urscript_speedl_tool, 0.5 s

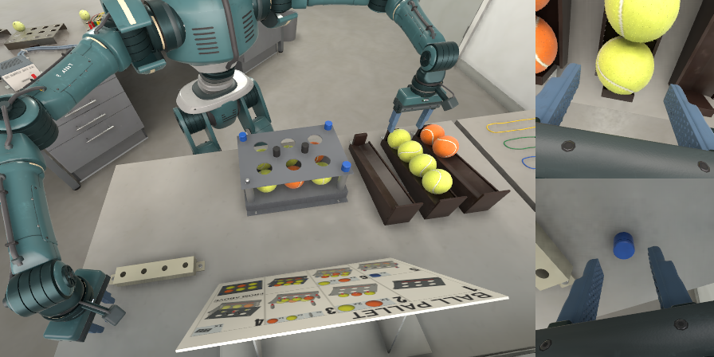R -382 576 104, -15 99 0, -4 0 -100, 44. L 387 524 595, -1 100 0, -99 -1 -13, 79. Base. Camera 626, -4 79 62, 100 6 0

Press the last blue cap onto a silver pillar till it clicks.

speedl(in_tool([0.008, 0.000, 0.063, -0.01, 0.02, 0.00]), a=5) # right
rq_move(154) # right
speedl(in_tool([0.000, 0.000, 0.000, 0.00, 0.00, 0.00]), a=5) # left
rq_move(71) # left
set_base([0.000, 0.000, 0.000])
